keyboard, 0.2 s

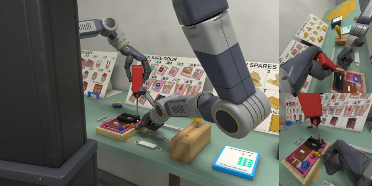R -5 400 920, -62 74 26, 39 0 92, 0, tips 21 44 81, 17 47 124, 6 44 75, -10 40 66, -22 39 60. L -10 208 967, 0 100 -8, -100 0 -2, 36, tips 16 -21 124, 22 -72 126, 4 -72 125, -12 -61 120, -28 -84 110. Base. Camera 428, 0 27 96, 100 1 0

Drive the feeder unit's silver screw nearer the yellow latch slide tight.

L> f3 e7 x15
